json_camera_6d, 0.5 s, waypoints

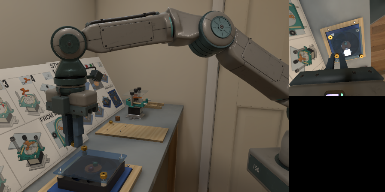R -166 105 552, -1 98 22, 91 10 -40, 15. Base. Camera 341, 2 -98 -22
{"arm": {"position": [-0.166, 0.105, 0.552], "rotation": [0.409, -0.198, 0.891, 0.912, 0.101, -0.397], "gripper": 0.015}, "base": [0.000, 0.000, 0.000]}

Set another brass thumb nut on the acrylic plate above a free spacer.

{"arm": {"position": [-0.178, 0.133, 0.514], "rotation": [0.104, -0.214, 0.971, 0.994, 0.039, -0.098], "gripper": 0.000}, "base": [0.000, 0.000, 0.000]}
